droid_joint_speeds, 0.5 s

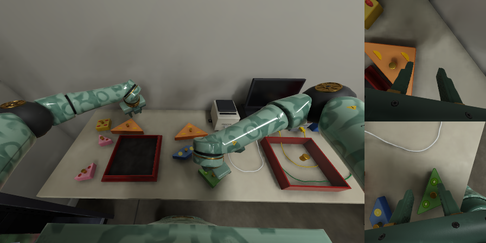R joints 91 20 -114 128 -151 118 134, 316 -135 954, 18 -35 -92, -89 -46 0, 44. L joints 81 33 -93 73 -147 88 60, 611 273 945, 30 24 -92, 63 -78 0, 43. Torso joints 393. Base. Head 1 49. Camera 127 1 1428, 66 1 -75, 2 -100 0

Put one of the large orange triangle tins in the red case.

[0.00, 0.01, 0.00, 0.00, 0.00, 0.00, 0.00, 0.60, -0.09, 0.37, 0.00, 0.39, -0.02, -0.06, 0.07, 0.60, 0.000, 0.000, 0.000, 0.000, 0.00, 0.00]
